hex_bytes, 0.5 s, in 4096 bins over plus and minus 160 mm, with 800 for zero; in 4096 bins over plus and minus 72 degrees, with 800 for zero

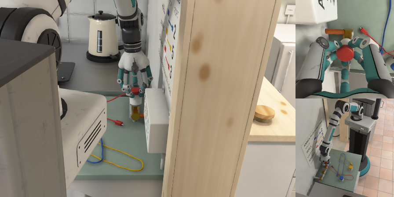R -12 503 1013, 11 99 -6, -65 12 75, 35, tips 0 -24 146, 25 -8 146, 15 22 146, -14 21 146, -23 -7 146. Base. Camera 625, 3 46 89, 100 -6 0

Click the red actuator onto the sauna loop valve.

81580A898800800800E0A8008157EC8097F27FE8008008008008008008007F57F3800800800
